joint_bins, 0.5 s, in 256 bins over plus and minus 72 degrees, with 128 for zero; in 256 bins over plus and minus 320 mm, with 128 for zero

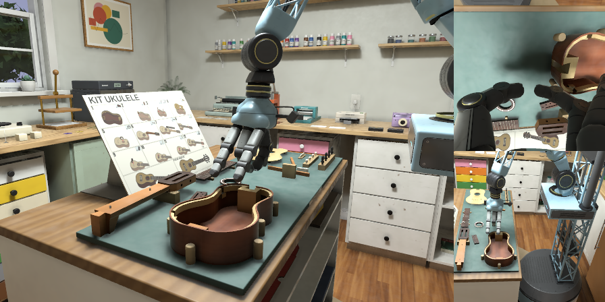R joints -2 27 24 130 -17 25 -47, 495 210 90, 1 7 -100, 7 99 7, 17, tips 0 -21 158, 30 125 157, 0 19 160, -30 123 158. Torso joints 540. Base. Camera 197 908 307, 46 -86 -22, -88 -47 1

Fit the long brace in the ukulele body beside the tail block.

145 123 112 133 150 125 81 28 128 128 128 128 128 128 128 128 128 128 128 128 128 128 128 128
